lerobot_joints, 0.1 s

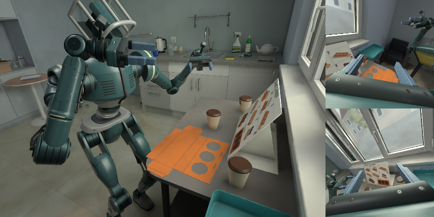R joints 66 29 -18 130 -119 80 41, 436 -72 505, 69 71 -14, 68 -70 -23, 92. L joints -5 47 50 122 -59 80 -35, 355 335 366, 57 -81 -14, -82 -57 -3, 89. Torso joints 353. Base. Camera 837 -448 589, -63 64 -44, 73 68 -5
{"right_j1.pos": 66.4, "right_j2.pos": 29.1, "right_j3.pos": -18.5, "right_j4.pos": 130.0, "right_j5.pos": -119.2, "right_j6.pos": 79.7, "right_j7.pos": 40.7, "right_grip.pos": 84, "left_j1.pos": -4.6, "left_j2.pos": 46.7, "left_j3.pos": 50.1, "left_j4.pos": 121.6, "left_j5.pos": -59.5, "left_j6.pos": 79.5, "left_j7.pos": -34.9, "left_grip.pos": 81, "t1.pos": 352.7, "forward.pos": 0.0, "left.pos": 0.0, "turn_left.pos": 0.0}

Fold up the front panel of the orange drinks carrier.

{"right_j1.pos": 58.7, "right_j2.pos": 32.0, "right_j3.pos": -17.9, "right_j4.pos": 133.6, "right_j5.pos": -114.8, "right_j6.pos": 75.3, "right_j7.pos": 31.5, "right_grip.pos": 76, "left_j1.pos": -6.7, "left_j2.pos": 47.8, "left_j3.pos": 44.6, "left_j4.pos": 126.4, "left_j5.pos": -64.1, "left_j6.pos": 77.9, "left_j7.pos": -34.7, "left_grip.pos": 44, "t1.pos": 352.8, "forward.pos": -0.3, "left.pos": 0.2, "turn_left.pos": 0.0}
